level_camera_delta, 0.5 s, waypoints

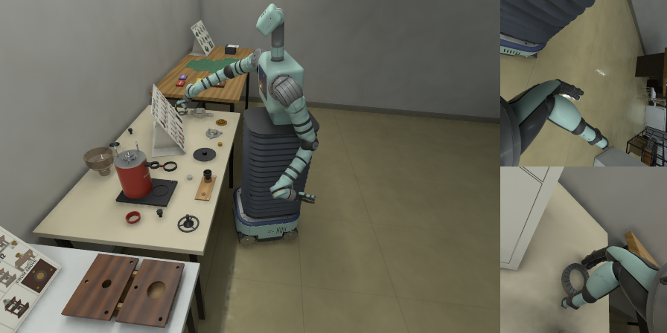R -448 901 1747, 0 100 0, -95 0 31, 69, tips 13 -1 105, 18 80 105, 3 80 105. L 385 981 994, 96 -7 -28, -22 -81 -54, 81, tips 13 10 103, 18 -89 104, 3 -90 105. Base. Camera 1633, 3 62 79, 100 -5 0

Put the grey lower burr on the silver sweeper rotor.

R500502500500500500491t500504500i500495500m501495500 L500500500 B500500500
